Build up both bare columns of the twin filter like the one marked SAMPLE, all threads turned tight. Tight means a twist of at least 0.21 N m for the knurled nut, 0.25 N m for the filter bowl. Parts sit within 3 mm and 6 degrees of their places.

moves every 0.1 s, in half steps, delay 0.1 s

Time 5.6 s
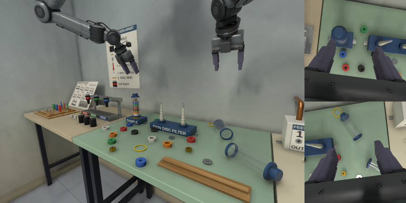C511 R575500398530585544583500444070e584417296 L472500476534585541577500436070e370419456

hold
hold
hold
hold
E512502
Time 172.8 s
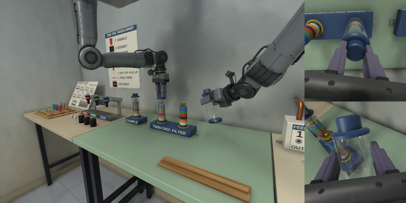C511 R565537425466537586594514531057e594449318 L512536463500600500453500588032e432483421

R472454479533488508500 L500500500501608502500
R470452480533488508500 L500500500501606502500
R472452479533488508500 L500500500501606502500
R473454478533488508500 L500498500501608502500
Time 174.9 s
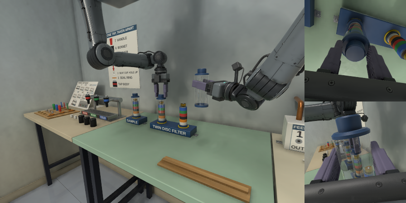C511 R551514413446483583584500554057e589452315 L512536463500600500585500447046e446482415

L500500500500406500500
L497500500500394500500
L500498500502394499500
L500500500500392500500
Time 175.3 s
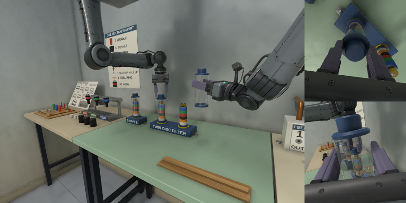C511 R551514413446483583584500554057e589452315 L512536463500600500599500511046e440482417

L500500500500392500500
L502500499500394500500
L500500500500394500500
L500500500500392500500
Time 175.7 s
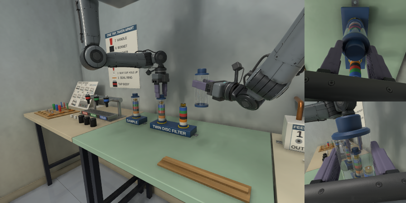C511 R551514413446483583584500554057e589452315 L512536463500600500558500581046e435482419

L500500500500392500500
L500500500500394500500
L500500500501394502500
L500500500501394502500
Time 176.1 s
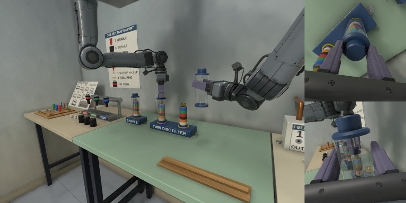C511 R551514413446483583584500554057e589452315 L512536462500600500479500598046e431482422

L498500501500394500500
L500500500500392500500
L500500500500392500500
L500500500502394499500
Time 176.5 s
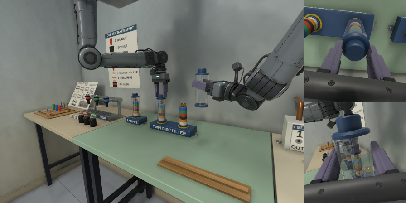C511 R551514413447483583584500554057e589452315 L512536463499600500413500549046e430482425

L500500500500394500500
L500500500500392500500
L502500499500392500500
L500500500500394500500
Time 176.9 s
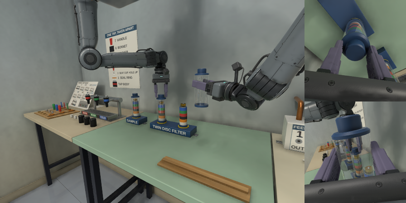C511 R551513413447483583584500554057e589452315 L512536462500600500405500469046e430482429

L500500500500402500460
L500500500500436500460
L500500500500474500460
L500500500500492500500
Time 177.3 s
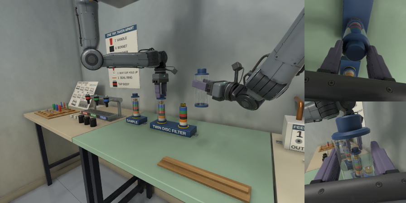C511 R551513413447483583584500554057e589452315 L512536462500600500440500420046e431482432

hold
L501500502500500500465
hold
hold
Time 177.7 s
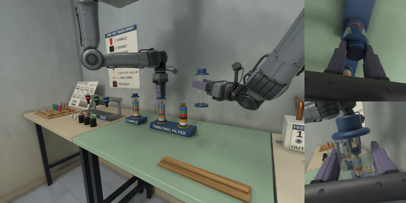C511 R551514413446483583584500554057e589452315 L512536463500600500441500419034e431482432

hold
L500500500500548500500
L500500500500594500500
L500500500500606500500
L500500500500608500500
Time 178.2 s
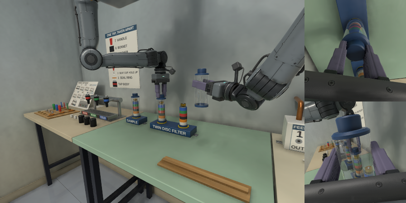C511 R550514413446483583584500554057e589452315 L512536463500600500407500463034e430482429

L500500500500608500500
L500500500500606500500
L500500500500606500500
L500500500500608500500
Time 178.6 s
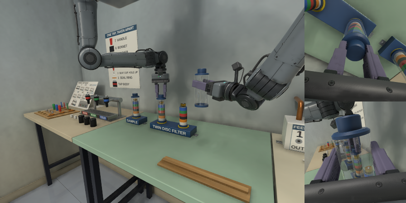C511 R551513413446483583584500554057e589452315 L512536463500600500410500544034e430482425

L500500500500608500500
L500500500500608500500
L500500500500606500500
L500500500500606500500
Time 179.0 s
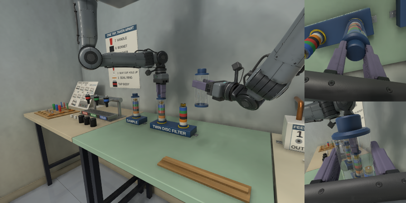C511 R551513413446483583584500554057e589452315 L512536463500600500473500596034e431482421

L500500500500608500500
L500500500500608500500
L500500500500606500500
L500500500500606500500
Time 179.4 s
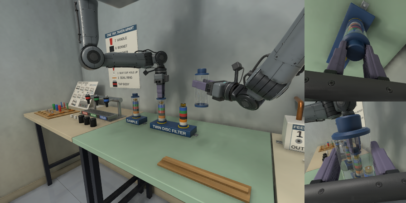C511 R551513413447483583584500554057e589452315 L512536462500600500554500584034e434482419

L500500500500608500500
L500500500500608500500
L500500500500606500500
L500500500500606500500
